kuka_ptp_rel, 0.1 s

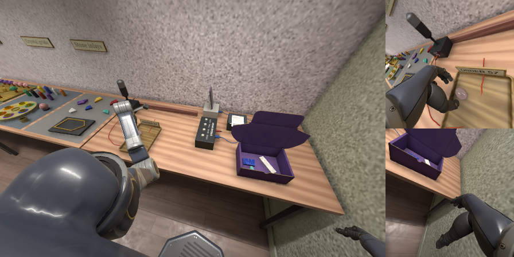R joints 94 13 -52 136 35 -109 -17, 324 -321 131, 0 0 -100, 100 0 0, 96, tips 15 -12 123, 21 106 124, 4 106 125, -13 107 122, -28 104 102. L joints 42 41 15 74 -12 -76 1, 434 648 77, 1 1 -100, -51 -86 -2, 52, tips 15 -13 124, 24 -80 126, 6 -81 125, -10 -40 66, -21 -39 59. Torso joints 562. Base. Head 30 44. Camera 103 42 627, 62 36 -70, 50 -87 0

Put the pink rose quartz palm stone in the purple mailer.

L: PTP_REL {A1 1.16, A2 0.45, A3 0.00, A4 -0.42, A5 3.04, A6 -0.47, A7 -4.83}
L: GRIP(51.9)
